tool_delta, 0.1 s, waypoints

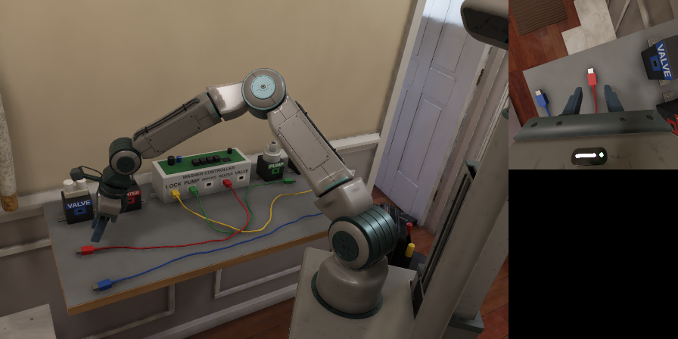R -323 714 858, -34 94 -10, -28 0 96, 41. Base. Camera 779, 5 50 86, 99 -10 0

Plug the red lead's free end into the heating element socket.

R503498508503500490500 B500500500
